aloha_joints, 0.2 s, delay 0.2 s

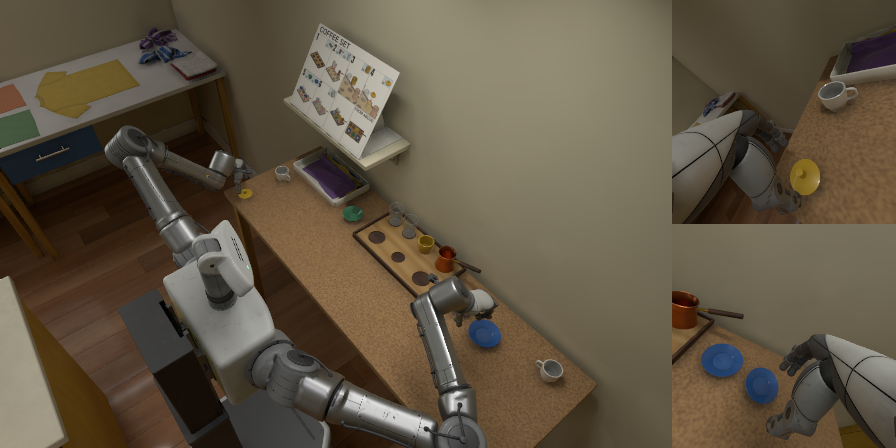R joints 54 75 -46 127 52 -86 77, 626 -331 162, 5 -1 -100, 97 -26 5, 69, tips 12 8 134, 26 93 136, 7 93 135, -11 43 71. L joints 20 121 -63 123 38 -39 111, 432 667 66, 2 2 -100, -64 -77 -3, 67, tips 12 -9 134, 25 -93 135, 7 -93 135, -11 -44 71. Torso joints 651. Base. Camera -116 -690 1360, 40 54 -74, 79 -61 -1
[0.343, 2.109, -1.092, 2.141, 0.669, -0.676, 1.938, 0.65, 0.012, -0.009, 0.134, 0.025, -0.093, 0.135, 0.007, -0.093, 0.135, -0.011, -0.044, 0.071, 0.944, 1.308, -0.807, 2.216, 0.901, -1.502, 1.344, 0.66, 0.012, 0.008, 0.134, 0.026, 0.093, 0.136, 0.007, 0.093, 0.135, -0.011, 0.043, 0.071, 0.651, 0.000, 0.000, 0.000]

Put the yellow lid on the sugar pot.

[0.344, 2.105, -1.086, 2.143, 0.673, -0.686, 1.936, 0.65, 0.012, -0.009, 0.134, 0.025, -0.092, 0.135, 0.007, -0.093, 0.135, -0.011, -0.044, 0.071, 0.944, 1.308, -0.807, 2.217, 0.901, -1.502, 1.344, 0.67, 0.012, 0.008, 0.134, 0.026, 0.093, 0.136, 0.007, 0.093, 0.135, -0.011, 0.044, 0.070, 0.651, 0.000, 0.000, 0.000]
